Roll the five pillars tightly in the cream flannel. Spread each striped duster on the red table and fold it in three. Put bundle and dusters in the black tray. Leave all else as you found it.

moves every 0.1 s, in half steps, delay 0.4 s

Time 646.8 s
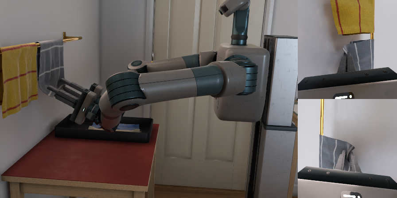C513 R408566603410457511458590505017e492562671 L406565565410458510542409495002e486548488

R502504501
hold
hold
hold
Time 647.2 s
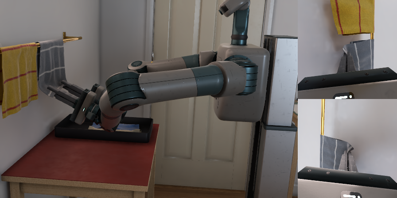C513 R410567603410457511458590505003e492562671 L406565565410458510542409495002e486548488

hold
hold
R509494502500500497500 L507494501500500497500
R514490501499500494500 L513490500499500494500
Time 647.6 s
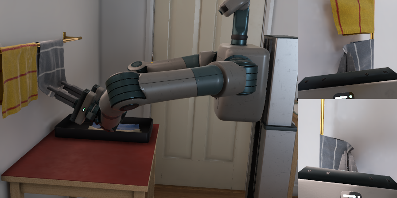C513 R410567603410457511458590505003e492563671 L406565565410458510542409495002e486548488

R524484501499500489500 L521484499499500489500
R531480499498500486500e499478514 L528480499498500486500
R538474499497500480500e498468516 L535476497497500480500
R541470499497500478500 L538474497497500478500
R544468499497500475500 L541472496497500475500
R544468499497500475500 L542470497497500475500e517450475
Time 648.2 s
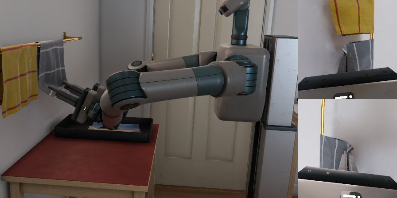C513 R411567603409460511461592505003e492562672 L408564565409461510539408496002e487547487

R544466499497500475500 L542470497498500473500
R544466499498500473500 L542466497498500473500
R544464499496500472500 L542466497496500472500
R544462499495502471500 L542464497496500469500
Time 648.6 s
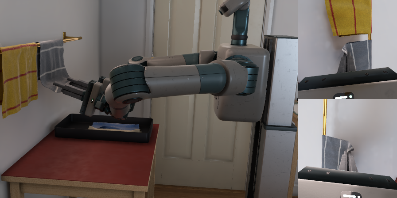C513 R418563602405472511472596503002e492556675 L413560564405472511528404497002e490541482

R542462497496502469500 L542464497496500469500
R542460497496500469500e498458499 L541462499496500466500e527428481
R542460497497500468500 L542462497496500466500e529426485
R542460497496500466500 L542460497496500466500e532426484
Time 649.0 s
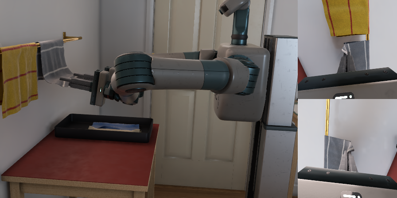C513 R425557602401487511488599501002e492550678 L420555563401487511513401498002e493532477

R544458499496500466500 L544460499496500466500e534426486
R545458497496500466500 L545460497496500466500
R545456497496500466500e501446488 L545460497497500465500
R545456497496500466500e505428491 L548458497497500465500
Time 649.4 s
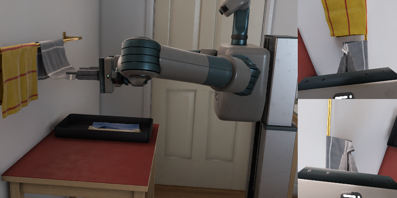C513 R431551601401505512505600499002e492544678 L426550562401506511494400501002e497521474

R548452497496500466500e509412492 L548456497496500466500
R551452496496500466500e513406493 L551454496496500466500
R554452496496500466500e516408495 L552454498496500466500
R554450496496500466500e521408496 L552452498497500465500
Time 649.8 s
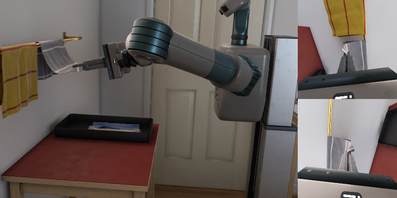C513 R438545600404525511525597497002e492537676 L433543561404525511475403503002e503509471

R554450496496500466500e525408497 L554452496496500466500
R554450496496500466500e528410496 L555454497496500466500
R556454496496500466500e530414500 L556456496496500466500
R556456496497500468500e533416500 L556458496496498466500
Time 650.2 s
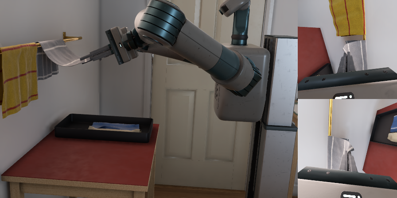C513 R446537599410543510542590494002e494521675 L441536560410543510457410505002e510498470

R556460496497500468500e536420500 L556460496497498468500
R556462496496500466500e536426500 L555464497497500468500
R558462494496500466500e536430500 L556464496497500468500
R558462494494500468500e538432499 L556466496497500468500
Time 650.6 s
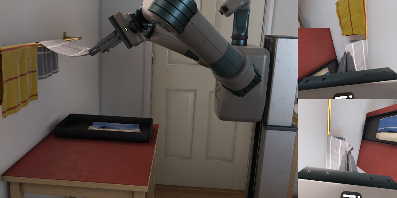C513 R455528598421561509561579492002e499502674 L450528559422561509439421507002e518488470

R558466494496500469500e538436499 L558466494494500468500
R559468492496498469500e538440497 L558468494496500469500
R559470492496498469500e538444497 L558470494496500469500
R557474491496500469500e536448495 L559476492496500469500
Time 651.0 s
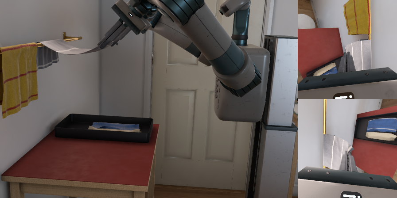C513 R463523597433573508573568491002e504493674 L458523558432573508427432508002e521484471

R556482493496500472500e535454494 L559482492496500469500
R557490491496500472500e532458494 L559488492496500472500
R557496491496500472500e531462496 L559496492496500472500
R559500490496500472500e526468495 L557500491496500472500
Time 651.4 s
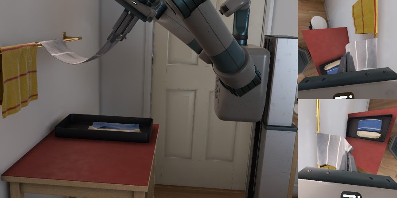C513 R472518596447584506584554490002e511482673 L467517557447584506416446509002e523480473

R559504490496500472500e515482494 L559506490496500472500
R559508490497500475500 L557508488497500475500
R557510488497500475500 L557510488497500478500
R554512489497500478500 L554512489497500478500
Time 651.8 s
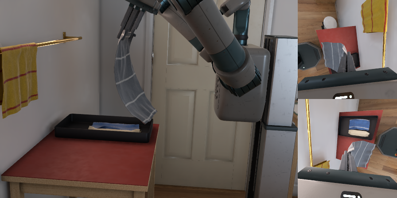C513 R481516594461592505591539489002e517474673 L477515555461592504409461511002e524477474

R551516489497500480500 L554516489497500480500
R550522491498500483500 L551522489498500483500
R550532491498500486500 L549530490498500486500e504510485
R549540490499500489500 L547540491498500486500e502512484
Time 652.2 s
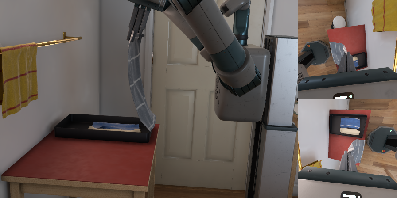C513 R491517592475597503596525489002e519472671 L486517553475597503404475511002e524477474

R546552490499500489500 L546550490499500489500e502518481
R543560490499500489500 L543560490499500489500e497524480
R539564492 L540564491499500492500
R536562493498500493500e483522499 L535562494501500493500
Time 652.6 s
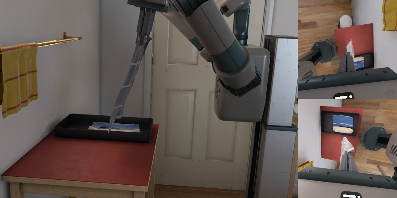C513 R498521590485599502598515488002e517473671 L494520551485599502402485511002e525479472

R529554495499500494500e486518499 L529552495499500494500
R522542497 L522540497
R516526499 L514526498
hold
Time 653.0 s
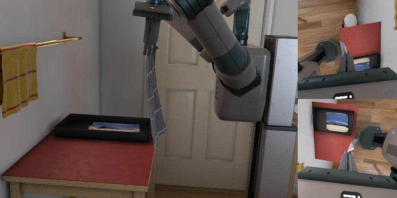C513 R506531587490600501599510488002e514477670 L501531549491600501401491511002e525483467

hold
hold
hold
hold
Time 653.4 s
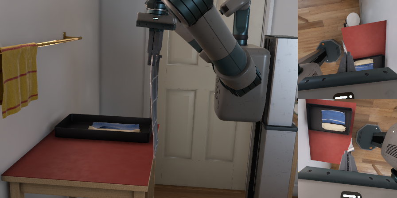C513 R509538586492600501599508488002e513479670 L504538548493600501401493511002e525485466

hold
hold
hold
hold
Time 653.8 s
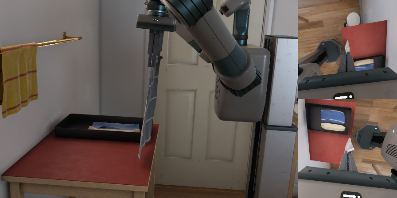C513 R509539586493600501599507488002e512479670 L504538548493600501401493511002e525485466

hold
hold
hold
hold
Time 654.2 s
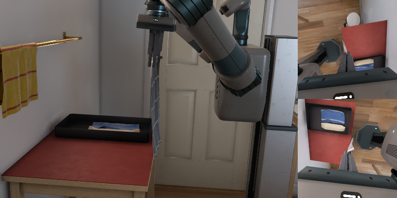C513 R509539586493600501599507488002e512479670 L504538548493600501401493511002e525485466

hold
hold
hold
hold
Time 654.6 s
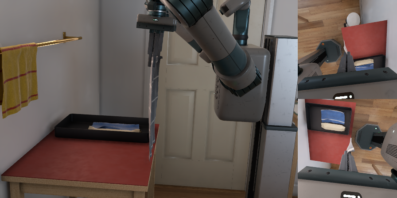C513 R509539586493600501599507488002e512479670 L504538548493600501401493511002e525485466

hold
hold
hold
hold
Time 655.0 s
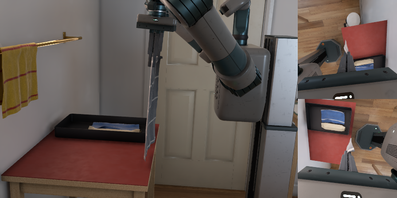C513 R509539586493600501599507488002e512479670 L504538548493600501401493511002e525485466

hold
hold
hold
hold
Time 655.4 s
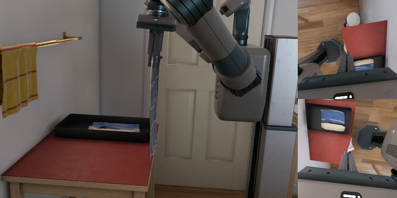C513 R509539586493600501599507488002e512479670 L504538548493600501401493511002e525485466

hold
hold
hold
hold
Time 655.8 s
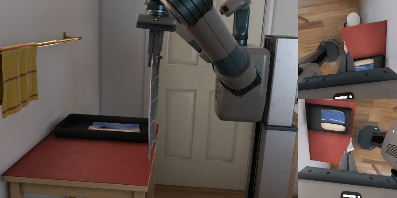C513 R509539586493600501599507488002e512479670 L504538548493600501401493511002e525485466

hold
hold
hold
hold
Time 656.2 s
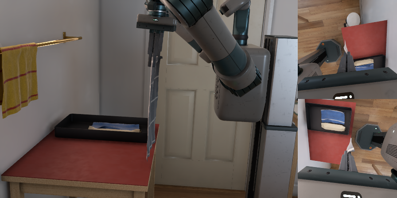C513 R509539586493600501599507488002e512479670 L504538548493600501401493511002e525485466

hold
hold
hold
hold
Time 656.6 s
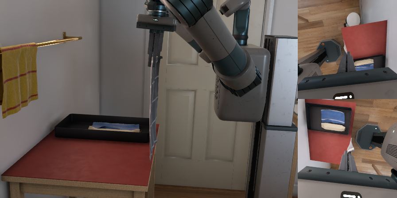C513 R509539586493600501599507488002e512479670 L504538548493600501401493511002e525485466

hold
hold
hold
hold
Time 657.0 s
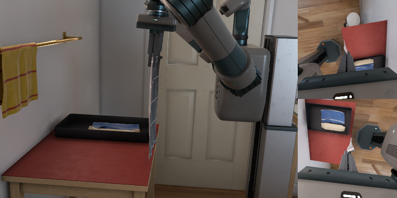C513 R509539586493600501599507488002e512479670 L504538548493600501401493511002e525485466

R498508499 L500508497
R492518494 L495518494
R485534491 L486534489
R477546487 L479546488
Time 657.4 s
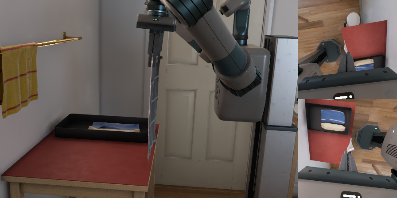C513 R509539586493600501599507488002e512479670 L504538548493600501401493511002e525485466

R468556493 L468556493
R460562499 L460562499e476530499
R449564506 L449564506
R443566509 L443564509
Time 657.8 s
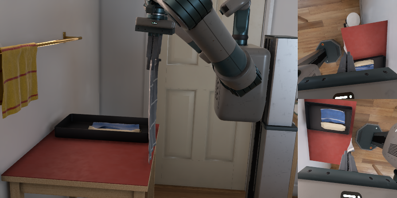C513 R507543585493600501599507488002e510482669 L502543546493600501401493511002e524489464

R437564509e474548508 L437562509
R433564509e475548506 L433562509
R433562509e475548506 L433562509
R433562509e475550506 L434564510
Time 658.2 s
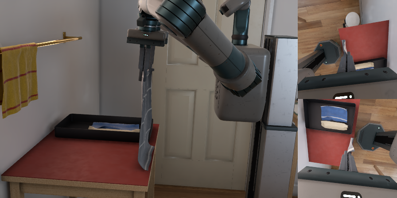C513 R499554585493600501599507488002e505489669 L494554546494600501401494511002e519494464

R436564511 L435564508
R436564511 L434564510
R434564510 L435564508
R433564509 L434564510500500503500e466532521
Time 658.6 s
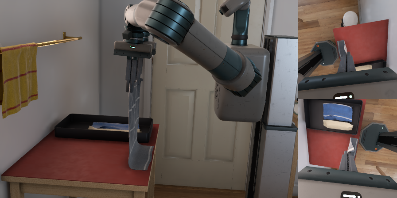C513 R489564586493600501599507488002e502495670 L484563547494600501401494511002e514498466

R434564510 L435564508
R434564510499500504500 L433562509
R434562510e484546495 L434562510500500503500
R434562510e485544491 L434564510
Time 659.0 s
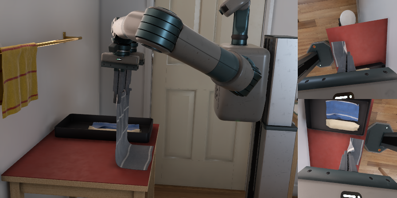C513 R477574587493600501599507488002e498503670 L473574549494600501401494511002e508504469

R434564510 L435564508
R434564510 L435562508500500503500
R434564510 L434562507
R434562510500500503500 L433562509
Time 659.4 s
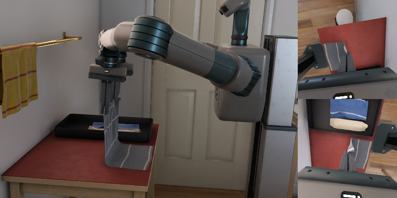C513 R465587589492600501599508488002e495513669 L460587550493600501401493511002e501510473

R434562510 L433564509500500503500e466534537
R431564510 L433564509
R431564510499500504500 L431564510499500504500
R430564509e491548473 L431564510
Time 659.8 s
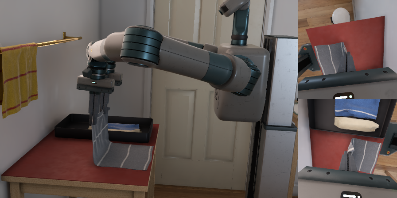C513 R455596590492600501599508488002e493519668 L450596551492600501401492511002e497515477

R433564509 L431564510499500504500
R433562509 L433562509
R437562509500500503500 L435562508
R440560509 L441560508
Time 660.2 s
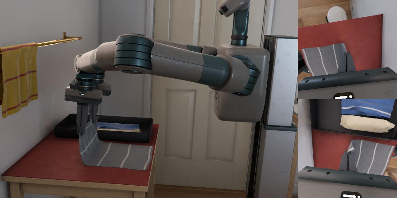C513 R441609591491600501599509488002e491530664 L437609553491600501401491511002e491523484

R445558508 L445556508500500503500
R451554508 L452554506
R459548507 L459548507e481538538
R467542507 L466542504e486532532
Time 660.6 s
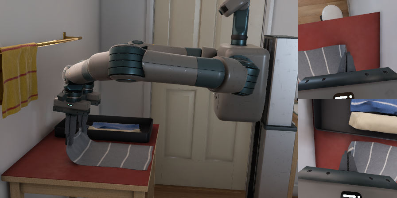C513 R432618593490600501599510488002e490536660 L427618554491600501401491511002e487528489

R476532504 L476532504e488524529
R485524503 L485522503
R493512502 L492512504
hold
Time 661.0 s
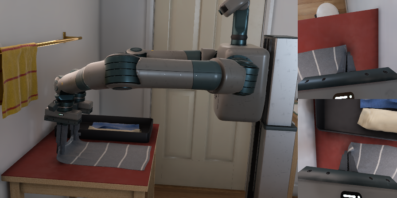C513 R423627594490599501599510488002e489544654 L419628555490600501401490511002e483535495

hold
hold
hold
R498498503500500500512 L499500502500500500513
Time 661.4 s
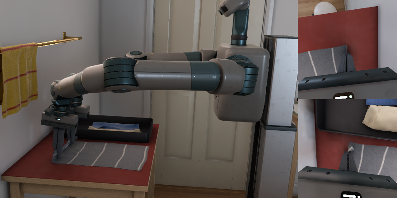C513 R420631594489599501599511488002e489548650 L415631555490599501401489511002e482538498

R493498502500500500525 L493498502500500500525
R490498503 L490496503
R490496503500500500508 L490494503500500500509
R492494504 L492494501
R493494502 L493496502
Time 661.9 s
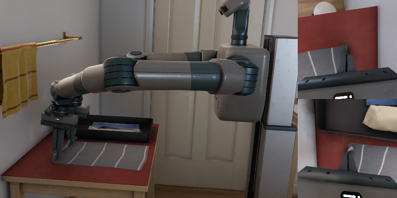C513 R420631594489599501599511488020e489548650 L415632555490599501401490511027e482538499

L496496502
hold
hold
hold
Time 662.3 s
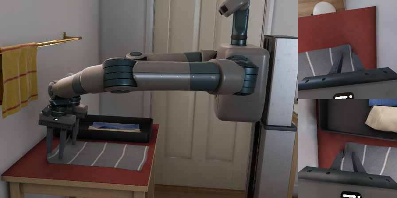C513 R418631594490599501599510488036e489549648 L413631555490599501401490511036e481539500

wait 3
R504498501499500502494 L503498502500500500493
R504500501499500502485 L504500501500500500485
R506500502
R507502501500500500492 L507500501500500500492
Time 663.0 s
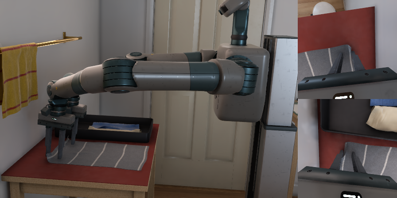C513 R417631594489599501599511488036e490549647 L413631555490599501401490511036e481539501

R509500502 L507500501
R509500502500500500494 L508498499499500502494
R509496502500500500494 L508498499499500502494
R510496500500500500495 L508496499500500500495
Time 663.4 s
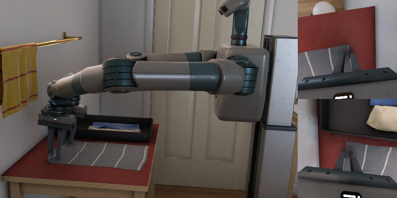C513 R417631594489599501599511488013e489549648 L413631555490599501401490511013e481539500

R509496502 L507496501500500500500
hold
hold
hold
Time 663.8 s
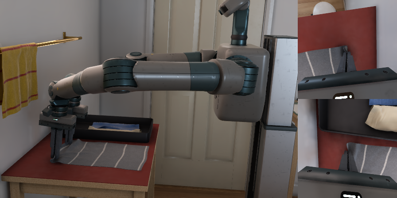C513 R418631594489599501599511488002e489549649 L414631555489599501401489511002e482539499

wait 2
R509484502 L507484501
R516468499e498480503 L516468499
R528450499e497462518 L528450499
R542438497 L540438498
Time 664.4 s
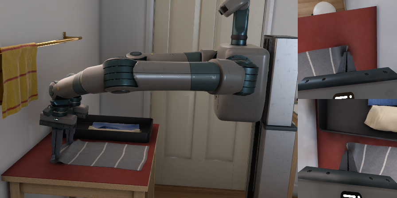C513 R419631594489599501599511488002e489548649 L414631555490599501401490511002e482539499

R554434496500500497500 L551434496500500497500
R559436495 L556434496e516458472
R561438494499500494500 L561438497499500494500
R562438495499500494500 L562438495
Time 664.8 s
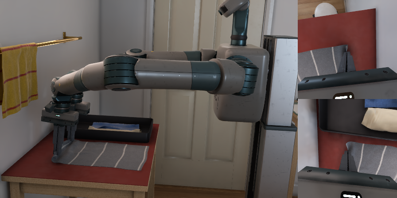C513 R421626594489599501599511488002e489545651 L417627555489599501401489511002e483536497

R562438495499500494500 L565438495499500494500
R564438496499500494500 L563436493
R564438496e507458523 L563438493499500494500
R564438496499500494500 L562438495
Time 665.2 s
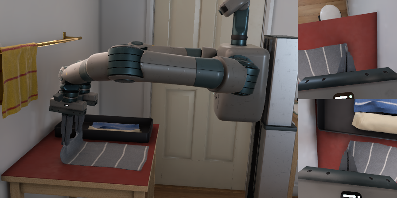C513 R432615593490600501599510488002e490535659 L427615554491600501401491511002e487527490

R562438495 L564438496499500494500
R562438495499500494500 L564436496e522464479
R562438495 L562438495499500494500e522464482
R564438496 L562438495e522466482
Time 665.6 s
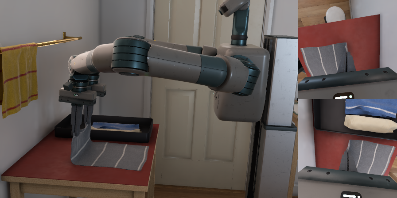C513 R440606592492600501599508488002e490530663 L436606553493600501401493511002e490523485

R564438496499500494500 L562438495499500494500e522470482
R562436495 L562436495e522472482
R562438495499500494500 L562438495498500496500e523470483
R562438495 L562438495498500496500e523470483
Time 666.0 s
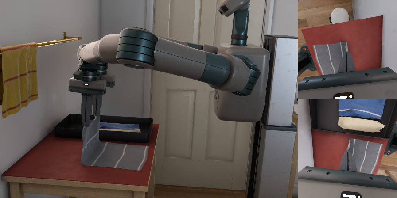C513 R450596590494600500599506488002e492522666 L446596552495600501401495511002e494517481

R564438496501500496500 L562438495499500494500e524468486
R564438496501500496500 L561436497e524470486
R562440495499500494500 L562438495499500494500
R562448495 L562448495
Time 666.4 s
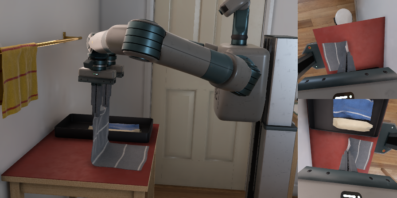C513 R460586589496600500599504488002e494516668 L456586550496600500401496511002e499511477

R564476496 L565476495
R565508495e502494504 L564508496
R565534495e498506503 L565534495
R565548495e494514501 L565548495
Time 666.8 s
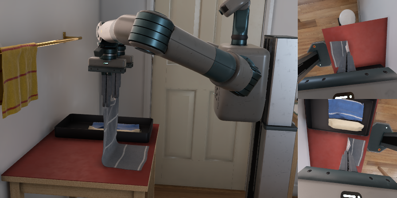C513 R470576588498600500599502488002e496509669 L465576549499600500401499511002e503506473

R566552493e493520499 L568552494
R568554494e492522497 L568554494
R565556495e492524494 L565554495
R564558496 L564556496
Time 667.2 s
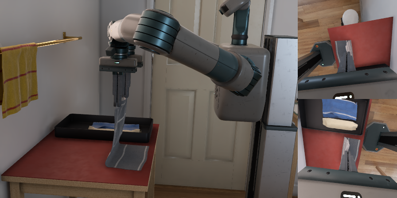C513 R482578587499600500599501488002e497507670 L477578548499600500401499511002e507506469

R562558495 L562558495
R562558495 L562558495
R561558494 L562558495e499522492
R559556495 L559556495e497524490
